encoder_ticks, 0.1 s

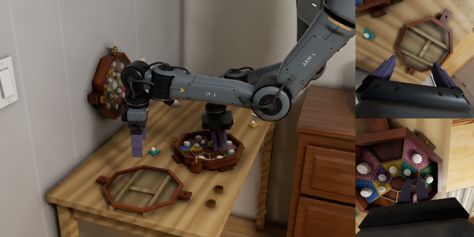R joints -11 -1 -23 99 -1 -95 -48, 304 -75 34, -14 5 -99, -93 32 15, 15. L joints 24 -6 -13 74 0 -99 15, 556 109 138, 0 0 -100, 0 100 0, 94. Torso joints 633. Base. Camera 423 1199 719, 2 -91 -42, -100 -2 0
1918,2031,1787,3174,2040,965,1506,15,2325,1977,1895,2888,2046,923,2218,94,633,0,0,2048

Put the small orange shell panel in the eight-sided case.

1918,2081,1731,3190,2053,1008,1553,0,2325,1976,1894,2888,2046,923,2219,94,633,0,0,2048
